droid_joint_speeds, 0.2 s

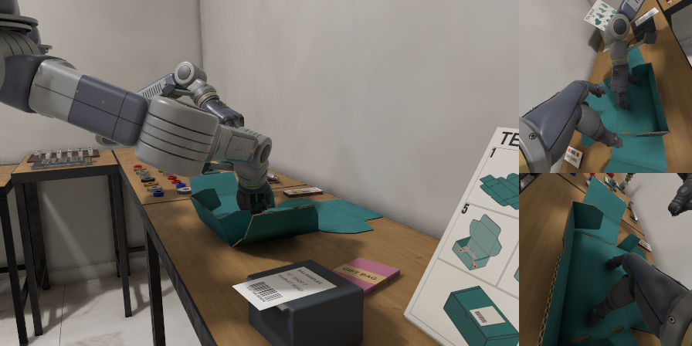R joints 34 69 -98 77 91 -41 -32, 527 -35 774, 3 5 -100, 38 92 5, 96, tips 14 -17 120, 23 106 124, 6 106 125, -10 40 66, -22 39 60. L joints 41 63 -63 91 80 -74 -26, 519 89 931, 6 -12 -99, -44 89 -13, 96, tips 15 10 124, 23 -103 125, 7 -104 125, -10 -40 66, -22 -38 60. Torso joints 513. Base. Camera 188 -967 1095, 36 91 -20, 93 -37 -3

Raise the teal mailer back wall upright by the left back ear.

[0.00, 0.00, 0.00, 0.00, 0.00, 0.00, 0.00, 0.00, 0.000, 0.000, 0.000, 0.000, 0.000, 0.000, 0.000, 0.006, -0.001, 0.000, 0.000, 0.000, 0.000, 0.000, 0.000, -0.49, 0.40, 0.04, -1.23, 0.55, -0.24, -1.08, 0.25, 0.000, -0.045, 0.002, 0.000, 0.039, -0.001, 0.000, 0.030, 0.000, 0.000, 0.000, 0.000, 0.000, 0.000, 0.000, 0.000, 0.000, 0.000, 0.00]
